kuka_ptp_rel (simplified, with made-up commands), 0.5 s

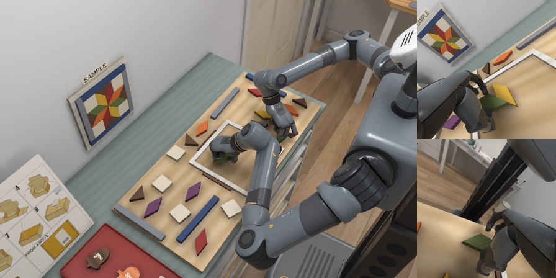R joints 42 59 -56 117 104 -90 -94, 376 -145 44, 0 1 -100, -91 42 0, 25, tips 17 18 108, 27 75 109, 6 44 75, -13 40 66. L joints 32 45 -62 123 12 -84 79, 502 79 60, 0 0 -100, -100 -7 0, 17, tips 17 -22 108, 26 -68 109, 6 -45 63, -14 -43 56. Torso joints 675. Camera 133 831 1181, 31 -55 -77, -86 -50 1

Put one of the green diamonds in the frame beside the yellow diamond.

R: PTP_REL {A1 -0.10, A2 0.20, A3 0.03, A4 0.40, A5 -0.12, A6 0.06, A7 -0.20}
L: PTP_REL {A1 -0.25, A2 -0.49, A3 -0.52, A4 0.07, A5 -1.02, A6 -0.44, A7 0.82}
L: GRIP(2.5)
